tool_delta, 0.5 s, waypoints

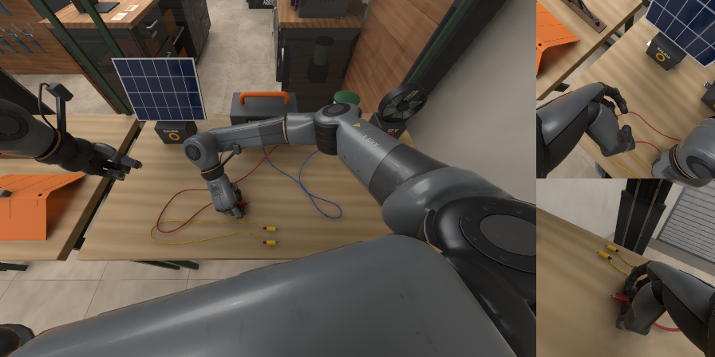R -90 547 235, 34 94 8, 9 5 -99, 11, tips 17 27 108, 26 66 109, 6 43 74, -13 41 66. L -324 373 263, 73 68 7, 67 -67 -32, 11, tips 17 -27 108, 26 -66 109, 6 -44 75, -13 -40 67. Base. Head -14 58. Camera 548, 0 85 53, 100 0 0

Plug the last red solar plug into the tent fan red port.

R501497499504506515501t499500500i500500500m500500500r500500500 L500500500500500500499t499500500i500500500m500500500r500500500 B500500500
